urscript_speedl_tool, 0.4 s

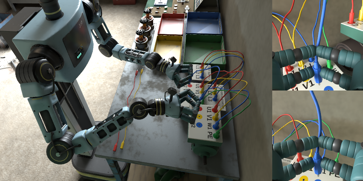R 176 593 440, 100 7 5, 6 -3 -100, 0, tips 19 -5 108, 19 7 108, -19 11 108, -19 -12 108. L 202 717 678, 82 13 -56, -58 15 -80, 0, tips 19 4 108, 19 -8 110, -19 -11 108, -19 11 108. Base. Camera 894, -7 75 66, 100 9 0

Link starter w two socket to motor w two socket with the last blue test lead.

speedl(in_tool([-0.097, 0.009, 0.046, -0.05, 0.09, 0.09]), a=5) # right
rq_move(255) # right
set_thumb([0.000, 0.000, 0.000]) # right
set_index([0.000, 0.000, 0.000]) # right
set_middle([0.000, 0.000, 0.000]) # right
set_ring([0.000, 0.000, 0.000]) # right
speedl(in_tool([-0.068, 0.029, 0.032, 0.09, 0.13, -0.07]), a=5) # left
rq_move(254) # left
set_thumb([0.000, 0.000, 0.000]) # left
set_index([0.000, 0.000, 0.000]) # left
set_middle([0.000, 0.000, 0.000]) # left
set_ring([0.000, 0.000, 0.000]) # left
set_base([0.000, 0.000, 0.000])
